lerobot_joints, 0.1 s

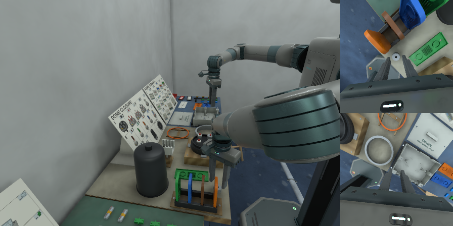R joints 89 59 -94 122 -93 86 44, 504 -303 168, 0 0 -100, 34 -94 0, 30. L joints 95 45 -124 124 -105 63 -41, 471 235 49, 0 0 -100, 85 -53 0, 43. Torso joints 743. Base. Camera 522 797 601, 21 -89 -41, -98 -21 -4
{"right_j1.pos": 89.0, "right_j2.pos": 58.7, "right_j3.pos": -93.7, "right_j4.pos": 122.1, "right_j5.pos": -93.2, "right_j6.pos": 86.2, "right_j7.pos": 43.9, "right_grip.pos": 23, "left_j1.pos": 95.0, "left_j2.pos": 45.4, "left_j3.pos": -123.6, "left_j4.pos": 124.0, "left_j5.pos": -105.0, "left_j6.pos": 63.1, "left_j7.pos": -40.7, "left_grip.pos": 34, "t1.pos": 742.8, "forward.pos": 0.0, "left.pos": 0.0, "turn_left.pos": 0.0}

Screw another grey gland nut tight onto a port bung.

{"right_j1.pos": 89.0, "right_j2.pos": 58.7, "right_j3.pos": -93.7, "right_j4.pos": 122.1, "right_j5.pos": -93.2, "right_j6.pos": 86.2, "right_j7.pos": 43.8, "right_grip.pos": 23, "left_j1.pos": 92.4, "left_j2.pos": 44.8, "left_j3.pos": -124.0, "left_j4.pos": 122.5, "left_j5.pos": -107.5, "left_j6.pos": 61.9, "left_j7.pos": -40.3, "left_grip.pos": 34, "t1.pos": 742.7, "forward.pos": -0.2, "left.pos": 0.0, "turn_left.pos": 0.0}
